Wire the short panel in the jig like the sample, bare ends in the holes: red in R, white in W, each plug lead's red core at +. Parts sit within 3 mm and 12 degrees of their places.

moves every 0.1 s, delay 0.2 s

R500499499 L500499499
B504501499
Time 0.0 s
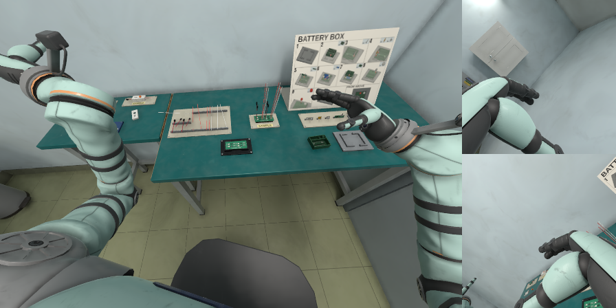C556 R545552310402483494493504600081t513490603i518589604m503590605e604606233 L402524330463485591589523540081t513510603i518411604m503411605e415605285 E514545

B515503497
R500499501 L500499501 B530505493
B542508490
B550509489
B554510489
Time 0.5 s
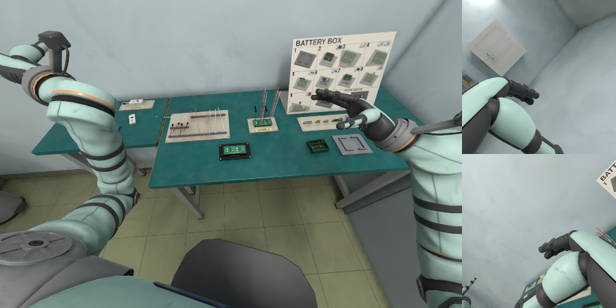C556 R546550312402483495494504600081t513490603i518589604m503590605e603606235 L403523334464484592589523539081t513510603i518411604m503411605e415605288 E514545

B553509489
B547508489
B536507491
B522504495
B509501498
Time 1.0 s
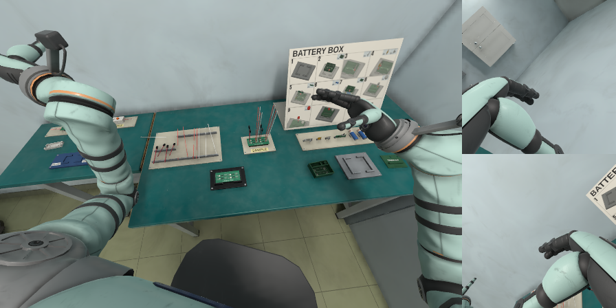C557 R546552310402483494493505600081t513490603i518589604m503590605e605606231 L403524331463485592589524540081t513510603i518411604m503411605e416606282 E514545

hold
hold
hold
hold
hold
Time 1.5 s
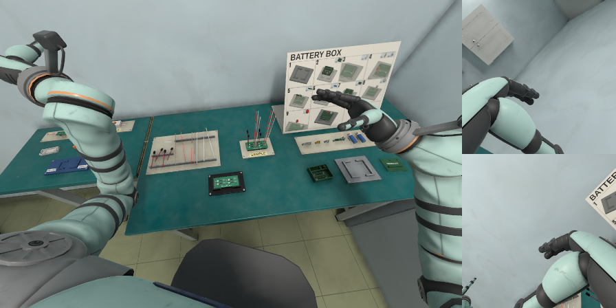C556 R545547309402483494493504600081t513490603i518589604m503590605e603602233 L401519329463484591589523540081t513510603i518411604m503411605e415601285 E514545

hold
hold
hold
hold
E503499
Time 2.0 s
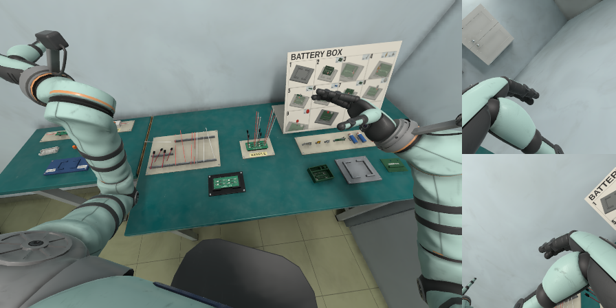C556 R545547309402483494493504600081t513490603i518589604m503590605e603602233 L401519329463485591589524540081t513510603i518411604m503411605e415601285 E514545

E519492
E542482
E558475
E553477
hold
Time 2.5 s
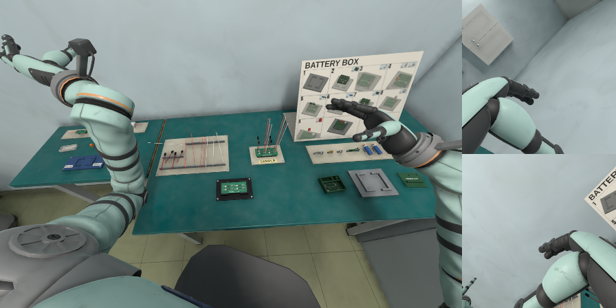C554 R550548305402483501500504600081t513490603i518589604m503590605e603602225 L409520336469485594591524534081t513510603i518411604m503411605e419601290 E520543

hold
hold
hold
hold
hold
hold
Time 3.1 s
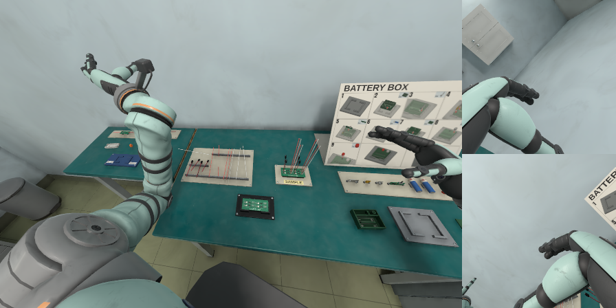C548 R564554298403483519519504598081t513490603i518589604m503590605e601608209 L430526354487485598596524516081t513510603i518411604m503411605e432608307 E529539

R499498499
R498495499500499503500
R496490498498497507500e501499503
R494484498497495512500e504496504
R493478497495493517500e504496506
R492472497493491523500e503496509
R491468496490488528500e503495510
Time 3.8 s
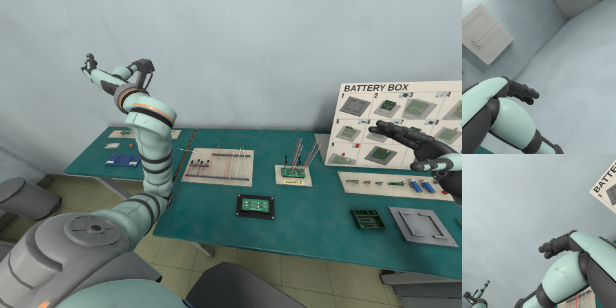C548 R562549297406470514512510599081t513490603i518589604m503590605e602608210 L430526354487485598596524516081t513510603i518411604m503411605e432608307 E529539

R492465496487484532500e504493511
R494464497484481536500e505492513
R495464500480478539500e505491514
R497466503476474542500e505490515
R498470506472470544500e505489516
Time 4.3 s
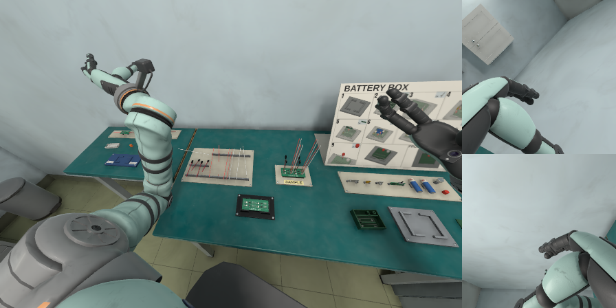C548 R559529296437423505471530591081t513490603i518589604m503590605e604604216 L430526354487485598596524516081t513510603i518411604m503411605e432608307 E529539

R498476510468467546500e506488516
R497483516464465547500
R494492520461464547500
R489501523458463547500
R483511524455463547500e506482515
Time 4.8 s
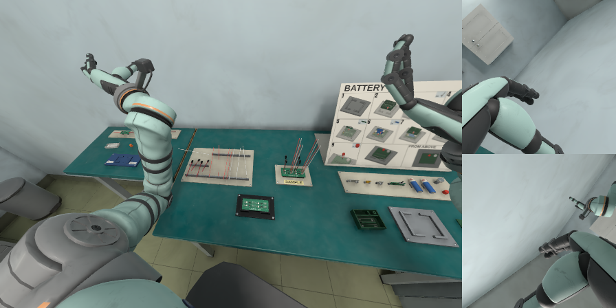C548 R560516304504410543407512534081t513490603i518589604m503590605e608597224 L430526354487485598596524516081t513510603i518411604m503411605e432608307 E529539

R478520522452465546500e506481514
R474526518451469545500e506480514
R471533513450474544500e506479513
R470537506449479541500e506479512
R470540500449483538500e505479511
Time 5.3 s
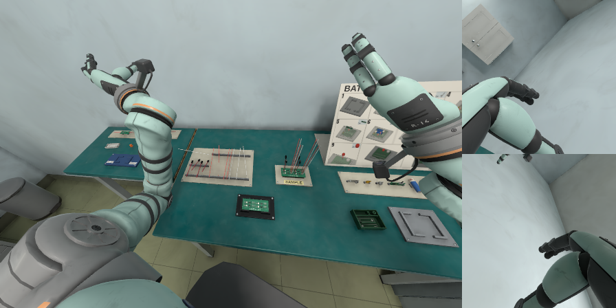C548 R549529318505490599424435497081t513490603i518589604m503590605e610588233 L430526354487485598596524516081t513510603i518411604m503411605e432608307 E529539

R472541494449489535500e505479510
R476540489451494531500e504479509
R480538485454499526500e504481508
R485535482458503521500e503482508
R489532481462506517500e503483507
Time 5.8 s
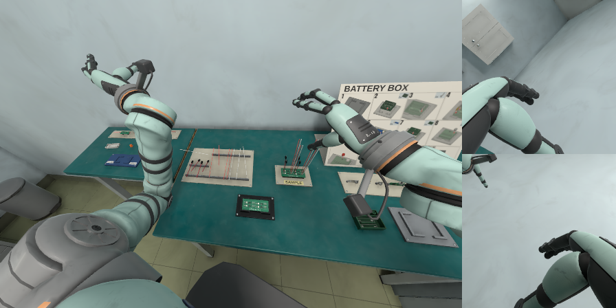C548 R532555315464565567473424559081t513490603i518589604m503590605e612578239 L430527354487485598596524516081t513510603i518411604m503411605e432608307 E529539

R492528481466508513500e502484506
R495523482471509510500e501486505
R498518483476508507500
R499515485480507505500
R500510488485506503500
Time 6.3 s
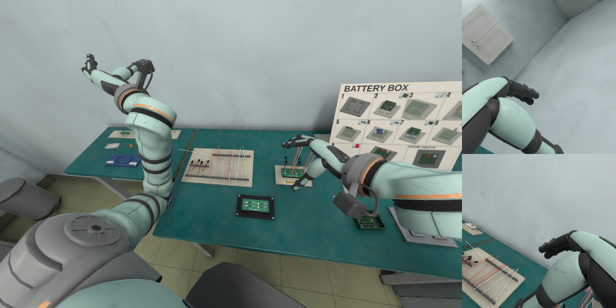C548 R527572304448582524500472596081t513490603i518589604m503590605e613570243 L430527354487485598596524516081t513510603i518411604m503411605e432608307 E529539

R500507492490505502500
R500503495495503501500
hold
hold
hold
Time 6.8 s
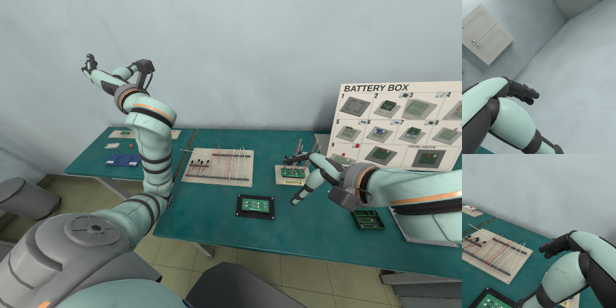C548 R527577300446583512510493599081t513490603i518589604m503590605e614566244 L430526354487485598596524516081t513510603i518411604m503411605e432608307 E529539

hold
R500498499
R500497498
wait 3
Rt506503501i500503499m500501500
Rt531522501i501508497m500508499
Rt549548489i503521488m500522494
Rt543570472i504527481m500528489
